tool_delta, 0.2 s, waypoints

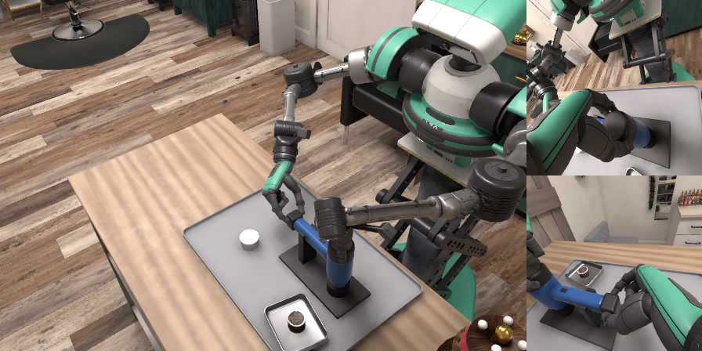R 25 825 779, 41 72 -56, -81 1 -59, 19, tips 16 22 125, 16 68 125, 7 45 63, -10 43 56, -22 42 51. L 126 783 638, -1 100 0, -29 0 -96, 51, tips 24 -13 124, 22 -80 125, 4 -78 125, -10 -43 56, -22 -41 51. Base. Camera 957, -4 66 75, 100 6 0

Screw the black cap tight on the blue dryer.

R500500499500500500501t500499500i500501500m500500500r500500500l500500500 L502499498500500501501t500501500i500499500m500499500r500500500l501501501 B500500500
